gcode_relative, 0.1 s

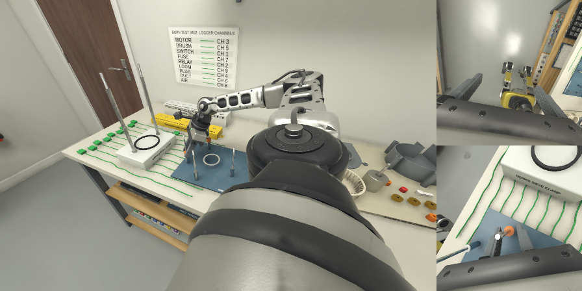R 389 -470 73, 36 30 -88, 65 -76 0, 30. L 299 164 442, 0 0 -100, 0 -100 0, 110. Base. Head -66 38. Camera 75 -79 482, 32 -72 -61, -91 -41 0

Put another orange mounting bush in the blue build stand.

T1 G91 G1 X-0.1 Y0.1 Z8.1
